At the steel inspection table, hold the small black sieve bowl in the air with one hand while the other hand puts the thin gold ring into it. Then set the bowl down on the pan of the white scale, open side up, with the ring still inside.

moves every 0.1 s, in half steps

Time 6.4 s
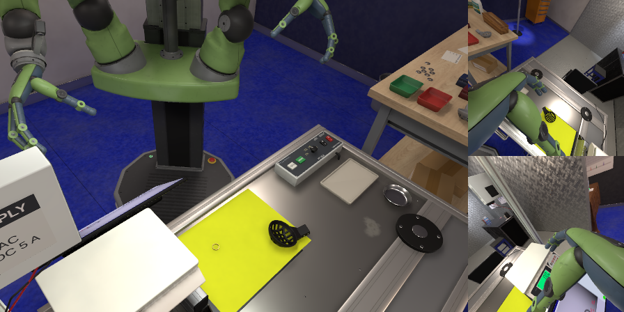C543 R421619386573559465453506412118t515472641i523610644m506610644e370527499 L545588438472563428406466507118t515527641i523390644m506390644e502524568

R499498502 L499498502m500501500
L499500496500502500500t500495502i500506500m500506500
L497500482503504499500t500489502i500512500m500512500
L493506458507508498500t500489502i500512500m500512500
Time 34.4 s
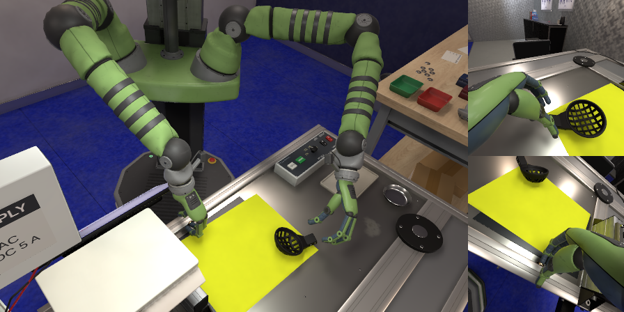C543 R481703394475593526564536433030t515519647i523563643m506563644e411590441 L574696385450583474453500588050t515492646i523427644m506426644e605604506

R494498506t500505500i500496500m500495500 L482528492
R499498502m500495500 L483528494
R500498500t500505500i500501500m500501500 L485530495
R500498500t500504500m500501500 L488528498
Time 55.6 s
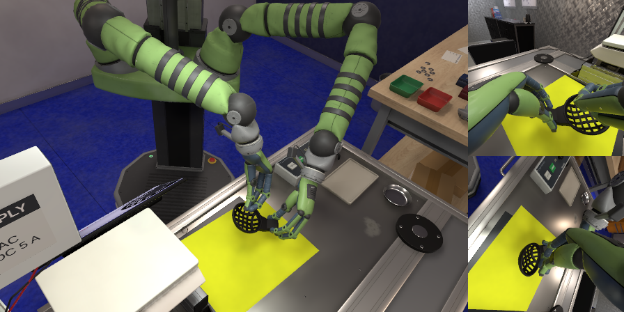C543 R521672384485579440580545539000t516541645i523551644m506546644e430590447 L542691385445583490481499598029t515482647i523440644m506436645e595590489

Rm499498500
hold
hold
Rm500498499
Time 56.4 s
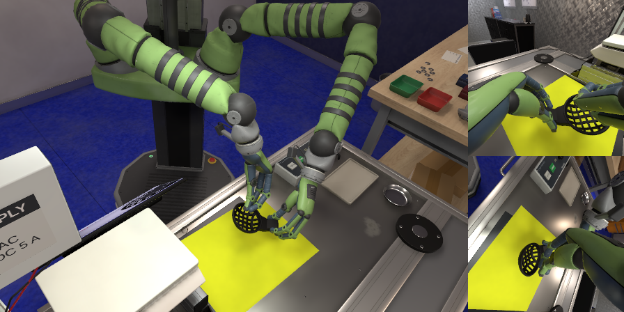C543 R521672384485579440580545539000t516540645i523551644m505546644e430590447 L542691385445583490481499598029t515482647i523440644m506436645e595590489

Ri499498499
R497498503500502500500m500499499
R493496502502504501500t499495501i500500499m500503500
R484496503504510499500t499488501i500503500m500509500
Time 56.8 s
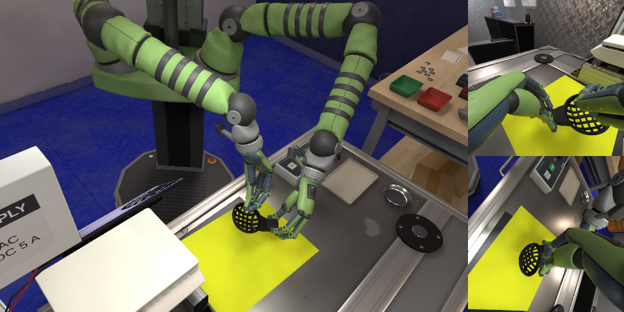C543 R521672384484579441581545538000t516540645i523552643m506547644e430590447 L542691385445583490481499598029t515482647i523440644m506436645e595590489

R472494503507520498500t499485501i500505500m500511500
R459496503509530497500m500508500
R450496504509536497500t500494500 Li498509497m500506498
R444496503512540496500
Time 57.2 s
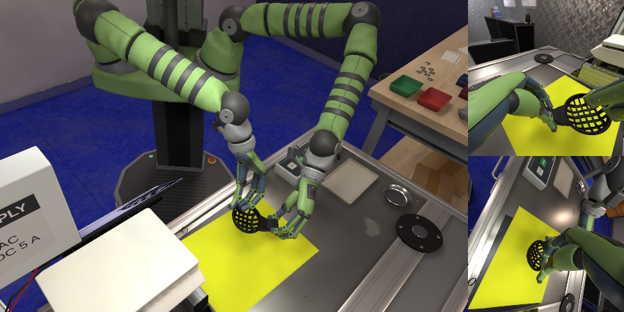C543 R514672385475582449587542525015t516527646i523556643m506557644e427587447 L542691385445583490481499598029t515482647i523440644m507436645e595590489

R443500506514542496500t499499500
R442502504514542496500t499499500
R444506504514542496500
R442508502514542496500t500499500
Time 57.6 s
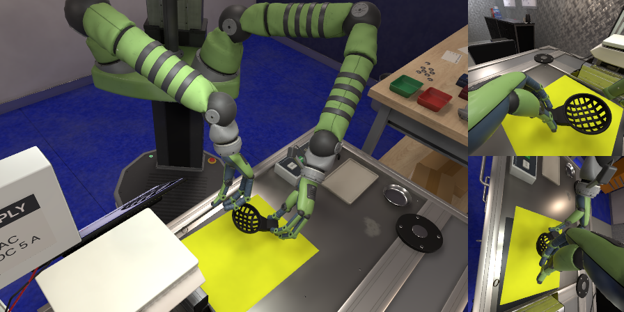C543 R503673386466587464592538505016t515526646i523556643m506557644e422582446 L542691385445583490481499598029t515482647i523440644m507437645e595590489

R442514504514544496500
R442518502513542498500
R448522504513542498500
R451528503514542496500e480508491
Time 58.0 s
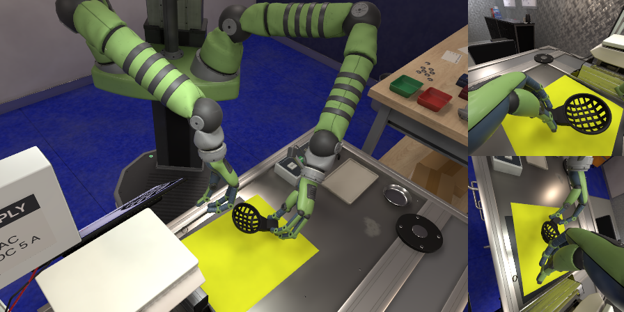C543 R494676387460590482591537484016t515526646i523556643m506557644e418580446 L541691385445583490481499598029t515482647i523440644m507437645e595590489

R453532501514542496500e480514489
R454538499514542496500
R460544499514542496500
R466548499514544496500
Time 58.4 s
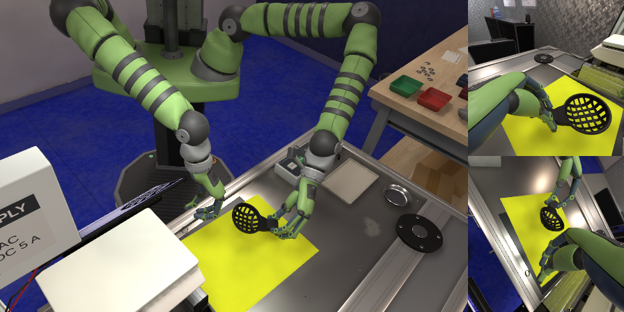C543 R487683388460591498587537467016t515526646i523556643m506557644e415582444 L541691385445583490481499598029t515482647i523440644m507437645e595590489

R471552499512544496500
R475554498512542496500
R480554497512542496500
R484554499513540498500
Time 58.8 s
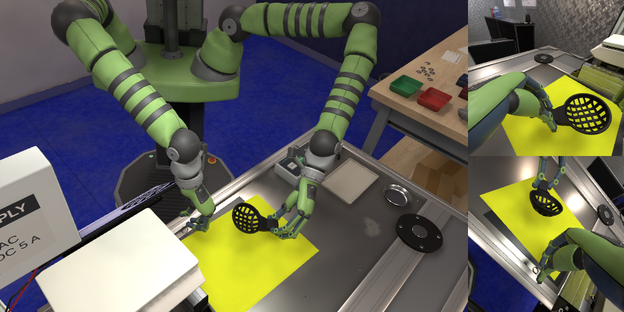C543 R482694388465592518574539446016t515526646i523556643m506557644e415587443 L542691385445583490481499598029t515482647i523440644m507437645e596590489

R490550499511538497500
R492542499509532497500
R494530500507522498500
R494518500504514499500
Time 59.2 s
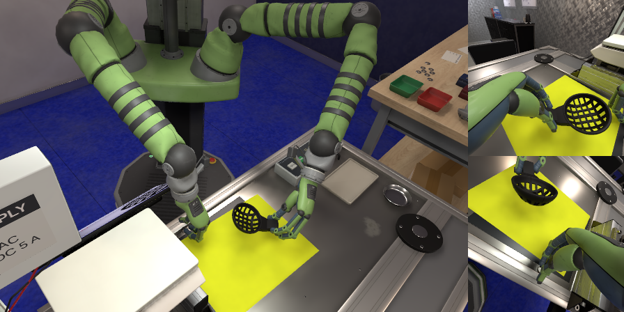C543 R481701388470591530564542436016t515526646i523556643m506557644e416593441 L542691385445583490481499598029t515482647i523440644m507437645e596590489

R497508501
hold
hold
hold
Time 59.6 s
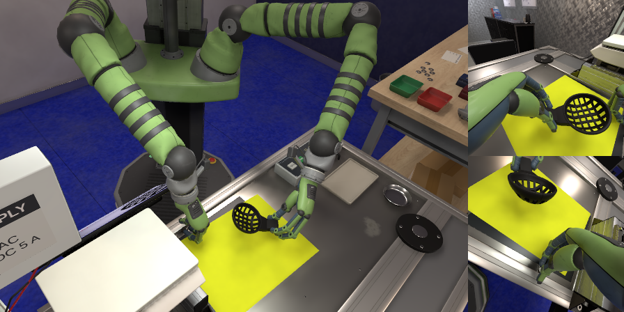C543 R481702388470590531563543435016t515526646i523556643m506557644e417594441 L542691385445583490481499598029t515482647i523440644m507437645e596590489

R499502502
R498506499
R498510499
R498508499
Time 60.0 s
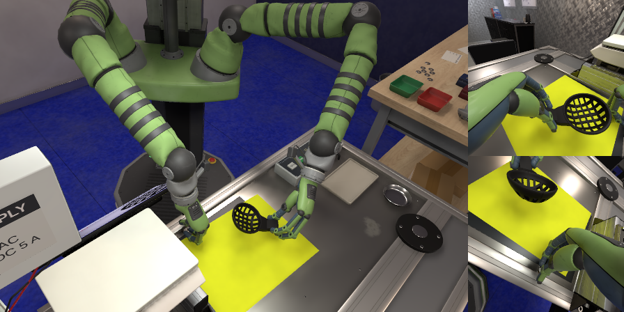C543 R481703388470590531563543435016t515526646i523556643m506557644e417595441 L542691385445583490481499598029t515482647i523440644m507437645e596590489

R497506503
R494504506
R491502508
R491500508
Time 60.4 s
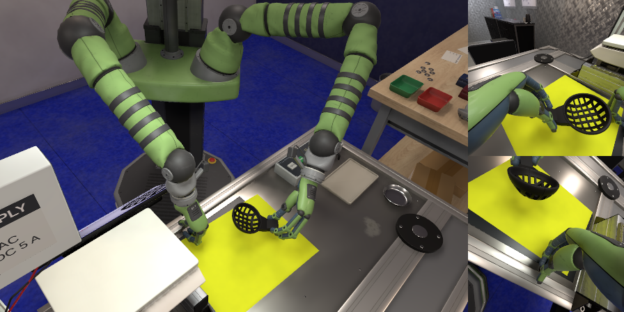C543 R481704388470590531563543435016t515526646i523556643m506557644e417595441 L542691385445583490481499598029t515482647i523440644m507437645e596590489

R491500508
R492500510
R491500509
R491500509
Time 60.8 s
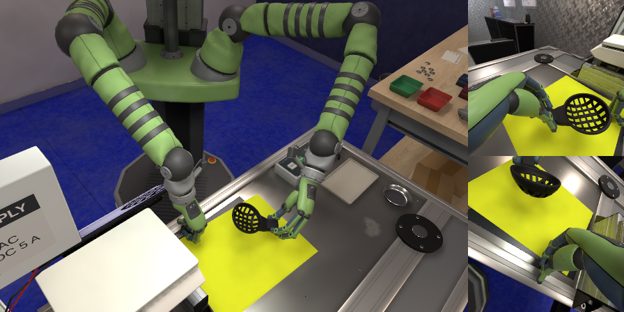C543 R480704390470591530563542435016t515526646i523556643m506557644e416594441 L542691385445583490481499598029t515482647i523440644m507437645e596590489

R491500509m501500500
R491498509
R497498501500500500500
Ri500499500
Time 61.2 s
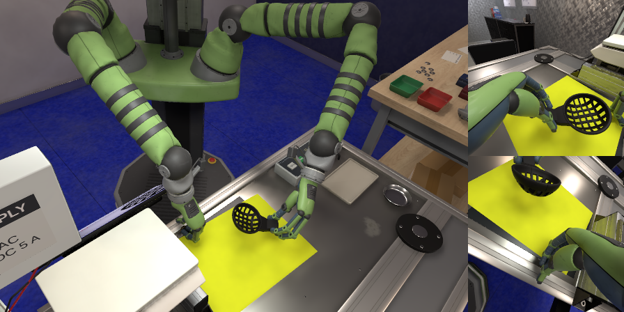C543 R479704390471591530563542435017t515526646i523558644m507558644e415593441 L542691385445583490481499598029t515482647i523440644m507437645e596590489

Ri500498500m500498499
Rm499499499
hold
Rm499499500
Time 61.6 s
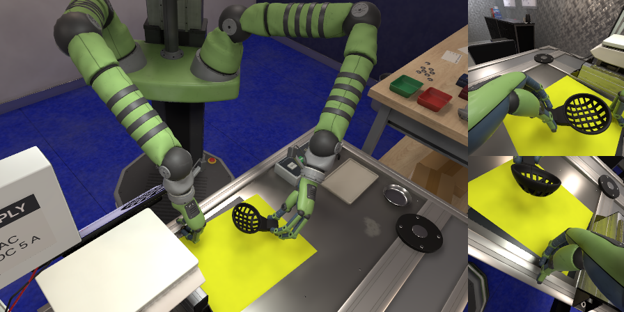C543 R479704390470591530563542435016t515526646i523557644m506556643e415593441 L542691385445583490481499598029t515482647i523440644m507437645e596590489

hold
hold
R496500505i500498500
R496498505
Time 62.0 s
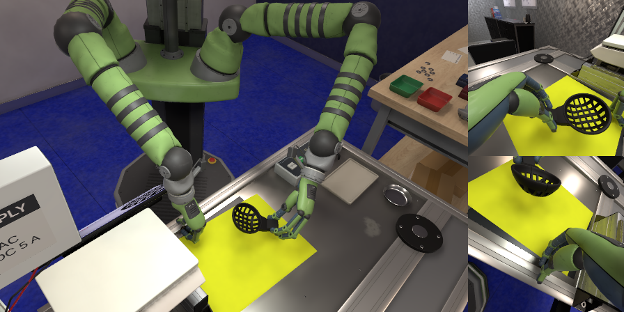C543 R479704390471591530563542435016t515526646i523557644m506557644e415593441 L542691385445583490481499598029t515482647i523440644m507437645e596590489

R496496505m501499500 Lt500488501i499508497
hold
R497494503
Rt500501500i499497499
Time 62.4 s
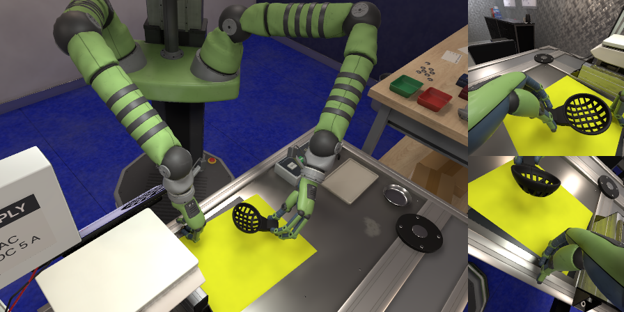C543 R479704390471591530563542435016t515526646i523557645m507557644e415593441 L542691385445583490481499598028t515481647i523440644m507436645e596590489

Rt500505499i500498499
Rm499499499
Rt500505499
Rt500505499
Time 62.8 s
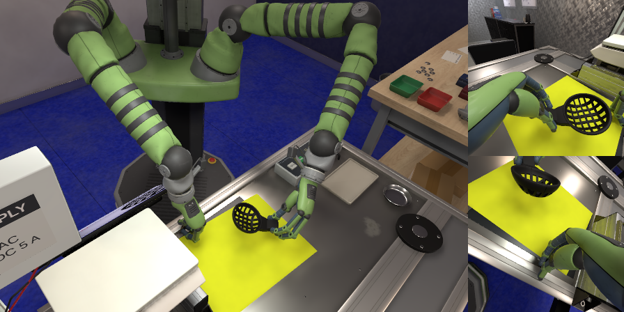C543 R479704390471591530563542435009t515533646i524557644m506557644e415593441 L542691385445583490481499598028t515481647i523440644m507436645e596590489

Rt500505500
Rt500502500i499496499
Rt500504500i499495498m500498499
R497498503
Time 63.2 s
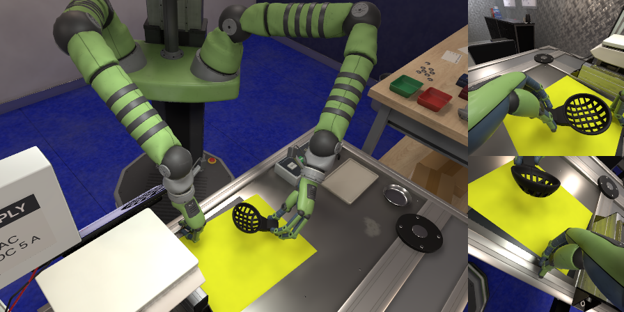C543 R479704390471591530563542435005t515537646i524556644m506557644e415593441 L542691385445583490481499598028t515481647i523440644m507436645e596590489

Ri499494498m500497499
Rt500503500
R497498503i499495499
hold
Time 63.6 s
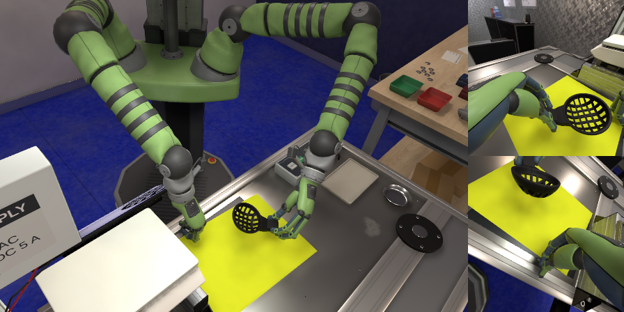C543 R479704390471591530563542435004t515537646i524555644m506557643e415593441 L542691385445583490481499598028t515481647i523440644m507436645e596590489

R497498501
hold
hold
Rt500504499m500497499
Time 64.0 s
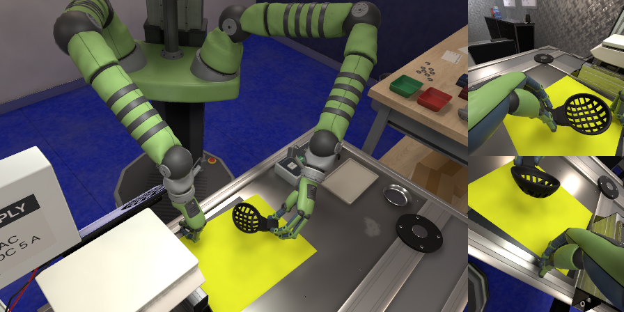C543 R479704390471591530563542435002t515538646i523554644m506556643e415593441 L542691385445583490481499598028t515481647i523440644m507436645e596590489

R497498501t500505499i499496498
Rt500506499i499495498m500496499
Rt501508499i499494498m500495499
Rt501509499i499494498
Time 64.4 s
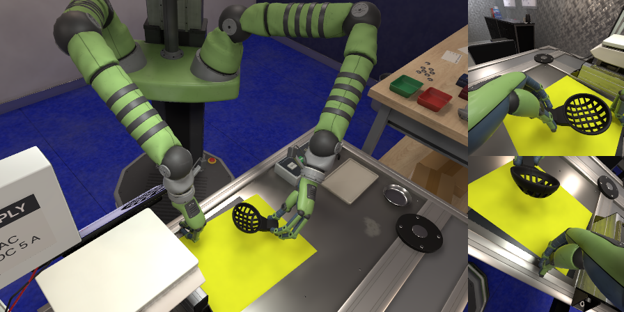C543 R479703390470591530563542435000t515540645i523552643m506554643e415593441 L542691385445583490481499598028t515481647i523440644m507436645e596590489

Rt501510499i499493498m500495499
Ri499493498
R499496502t500504500i499495500m500498500
hold
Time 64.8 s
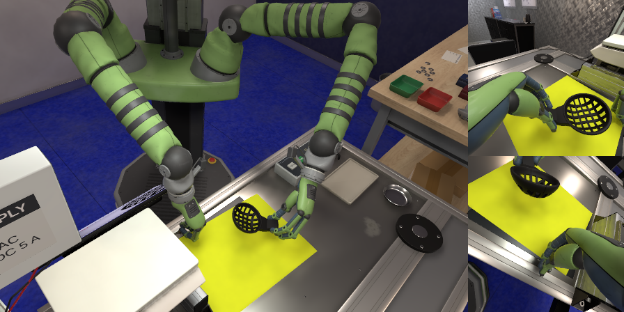C543 R479703390470591530563542435000t515541645i523550644m506552643e415593441 L542691385445583490481499598028t515481647i523440644m507436645e596590489

Rt500505499i499495498m500498499
Rt501507499i499494497m500497499
R499496502t501508499
R499494502
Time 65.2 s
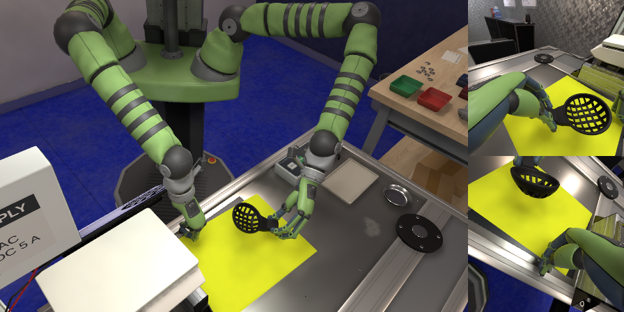C543 R479703390470591530563542435000t515541645i523550644m506551643e415593441 L542691385445583490481499598028t515481647i523440644m507436645e596590489

R499486502i499494498m500497499
R500478500
R503472497t501504500i499496499m500498500
R503472497m500498499
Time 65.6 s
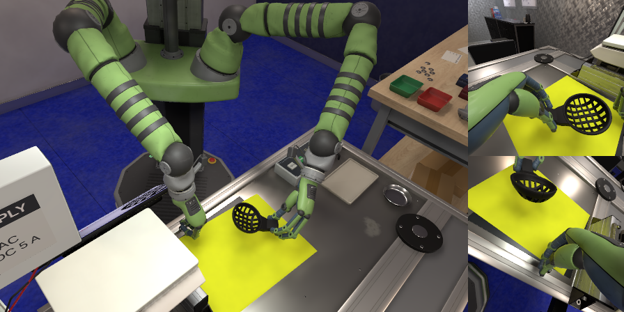C543 R480700389470591530563542435000t515540645i523549644m506551644e415591441 L541691385445583490481499598028t515481647i523440644m507436645e595590489

R503478497t501505499
R500486500
hold
hold
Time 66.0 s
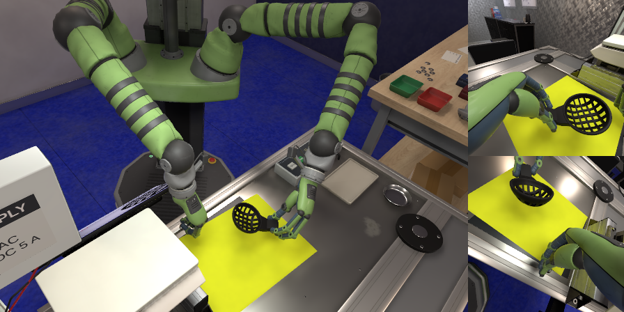C543 R480698389470591530563542435000t515540645i523549644m506551643e415590442 L542691385445583490481499598028t515481647i523440644m507436645e596590489

hold
R499490502 L494498504
R499480502499500497500 L492498504
R503460503497502495500 L487500506500498500500
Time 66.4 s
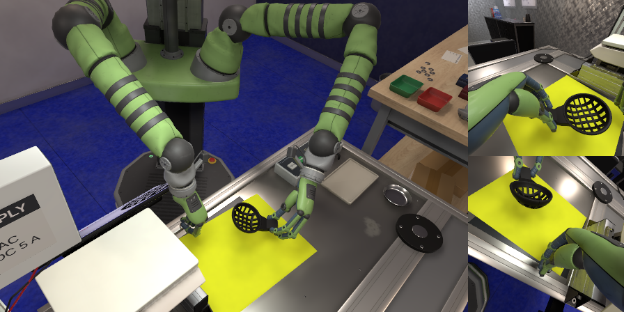C543 R481696389471591530563542435000t515540645i523549644m506551643e415590442 L541691385445583490481499598028t515481647i523440644m507436645e596591489

R509444503498502493500 L484500505500496500500t502489500
R519428500496502492500 L479502508
R530422499496500492500 L477500507500496500500
R542424499494500492500 L474500508500494500500
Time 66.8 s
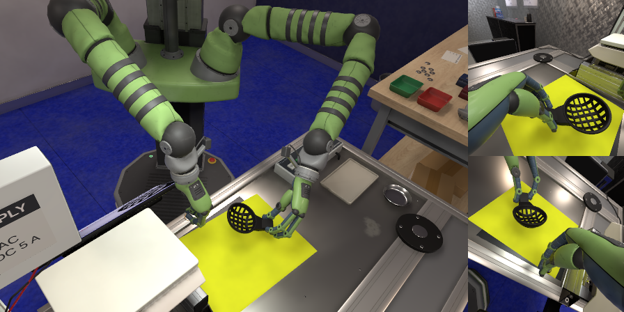C543 R485684388475593528564537433000t515540645i523549644m506551643e414583444 L538691386445583489479499598029t516482647i523440644m507437645e600600493

R555430499494500492500 L477500507
R568442497494502492500 L477500507498494499500
R575456495495502490500 L477500507498494499500
R579476497495502490500 L479500508
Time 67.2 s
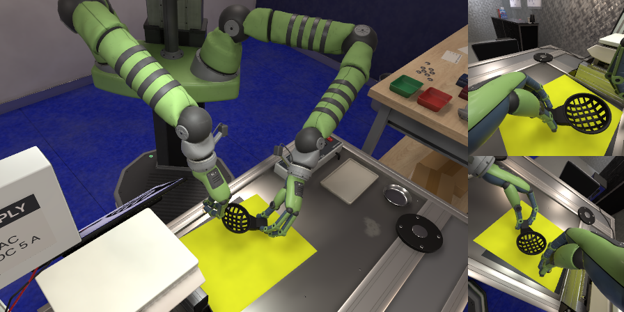C543 R497675387481595525566532432000t515540645i523549644m506551643e419581446 L534692387446583486475500597029t516482647i523440644m507437645e603609496

R581490497495500490500 L481498506500496500500
R572504499494500487500 L485498506
R561512499491500482500 L488498504500498500500
R538518500489500475500t501507499e488512492
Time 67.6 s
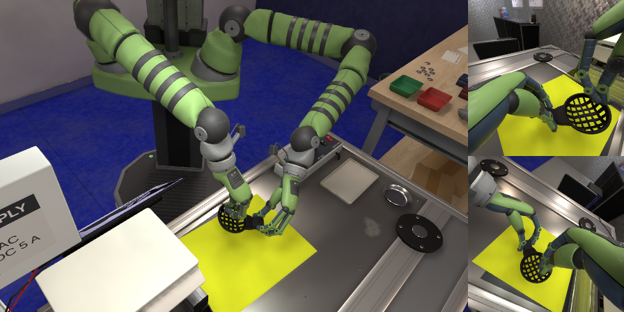C543 R511676386489597522568523430000t515540645i523549644m506551643e426585447 L532692387446583485473499596029t516482647i523440644m507437645e603613497

R518522502487500470500t501506499e463502486
R499524502487500464500i500496498e442492483
R491524503485500461500e437488486 Lt500489500
R488522504486500460500t501507499i499495498m500497499e439490486 L499498502
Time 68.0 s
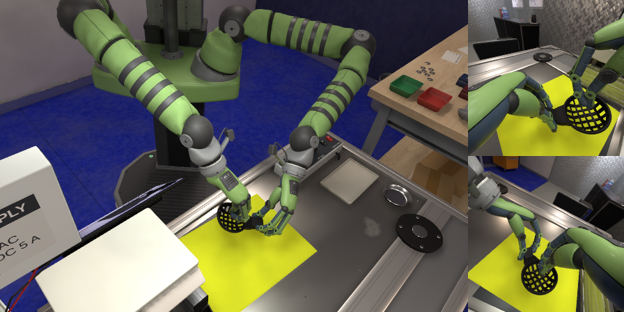C543 R513680386506599514571506429000t515541645i523549644m506551643e418584445 L531692387446583485473499596029t516482647i523440644m507437645e603613497

R487524506486500460500t500506500i499496499e447496489
R487522506487498458500e460502489
R485526506486498460500i499495498e465508491
R486522504487500462500t501508499e472516489
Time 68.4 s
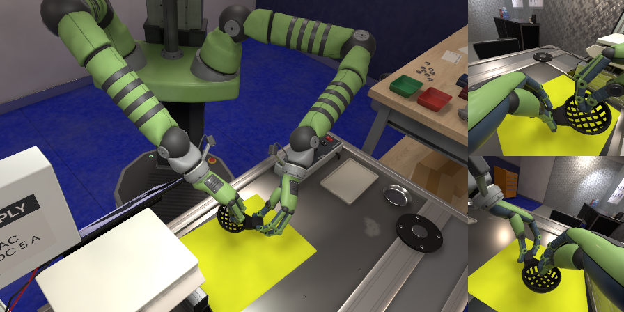C543 R512685386533594505569479431000t515540645i523549644m506550643e410583443 L532692387446583485473499596029t515482647i523440644m507436645e603613497

R488518504490500467500t501510499i498494498m500497499e477520488
R492514506491500476500t501506499i499496499m500498500e484520491
R494508504493500483500m500498499e488518492
R497504503i499496498e492516493
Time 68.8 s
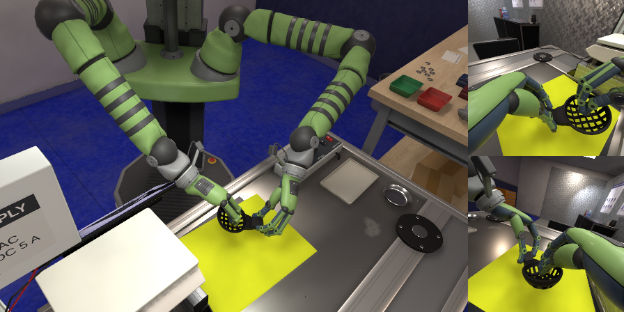C543 R511687386546589500565466432000t515540645i523549644m506550644e407585442 L532692387446583485473499596029t515482647i523440644m507436645e603613497

Re495510496
hold
hold
hold
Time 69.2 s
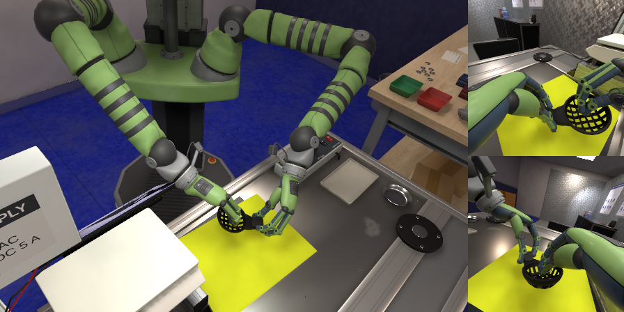C543 R511687386547588500565466432000t515540645i523549644m506550643e407586442 L532692387446583485473499596029t515482647i523440644m507436645e603613497

Rt501505500i499497499
Rt500502500i500499500m500499500
Rt500499500i500501500m500501500
Rt500499500i500501500m500502500
